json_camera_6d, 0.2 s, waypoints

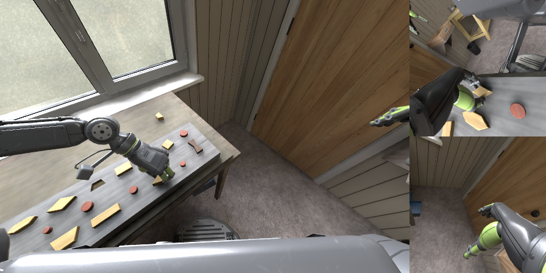R 459 9 332, 0 62 78, 12 -78 62, 96, tips 15 -12 123, 21 106 124, 4 106 125, -13 107 122, -28 104 102. L -149 137 461, 2 63 78, -96 -20 19, 21, tips 15 -28 124, 23 -64 125, 6 -64 125, -10 -44 56, -22 -42 51. Base. Head -2 51. Camera 514, 0 -63 -78
{"right": {"position": [0.459, 0.009, 0.332], "rotation": [-0.992, -0.098, 0.074, 0.122, -0.779, 0.615], "gripper": 0.096, "thumb": [0.015, -0.012, 0.123], "index": [0.021, 0.106, 0.124], "middle": [0.004, 0.106, 0.125], "ring": [-0.013, 0.107, 0.122], "little": [-0.028, 0.104, 0.102]}, "left": {"position": [-0.149, 0.137, 0.461], "rotation": [-0.280, 0.749, -0.600, -0.960, -0.204, 0.192], "gripper": 0.021, "thumb": [0.015, -0.028, 0.124], "index": [0.023, -0.064, 0.125], "middle": [0.006, -0.064, 0.125], "ring": [-0.010, -0.044, 0.056], "little": [-0.022, -0.042, 0.051]}, "base": [0.000, 0.000, 0.000], "head": [-0.041, 0.893]}

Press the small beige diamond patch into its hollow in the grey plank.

{"right": {"position": [0.458, 0.008, 0.331], "rotation": [-0.992, -0.098, 0.073, 0.122, -0.778, 0.616], "gripper": 0.096, "thumb": [0.015, -0.012, 0.123], "index": [0.021, 0.106, 0.124], "middle": [0.004, 0.106, 0.125], "ring": [-0.013, 0.107, 0.122], "little": [-0.028, 0.104, 0.102]}, "left": {"position": [-0.153, 0.127, 0.448], "rotation": [-0.281, 0.748, -0.601, -0.959, -0.206, 0.192], "gripper": 0.031, "thumb": [0.015, -0.024, 0.124], "index": [0.022, -0.069, 0.125], "middle": [0.006, -0.070, 0.125], "ring": [-0.010, -0.044, 0.056], "little": [-0.022, -0.042, 0.051]}, "base": [-0.001, 0.000, 0.000], "head": [-0.041, 0.893]}
